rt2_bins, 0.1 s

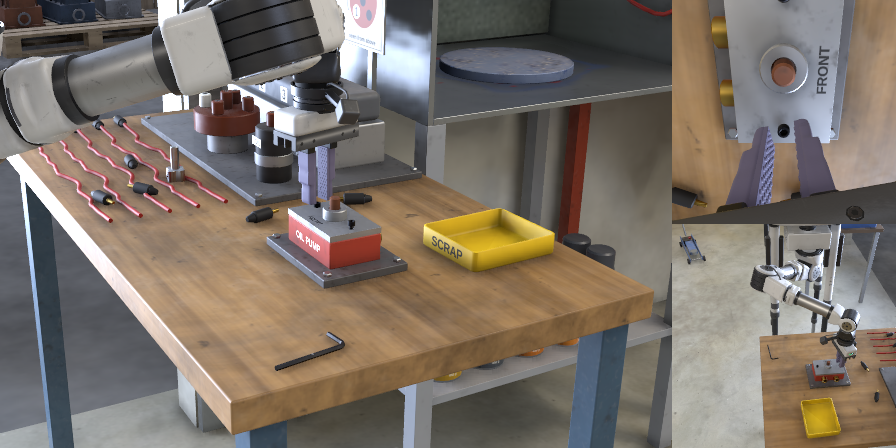R 708 74 79, 1 0 -100, -97 -23 -1, 18. Base. Camera 111 -1075 528, 45 82 -36, 88 -48 1

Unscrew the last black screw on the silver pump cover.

0 128 128 126 129 128 107 214 128 128 128
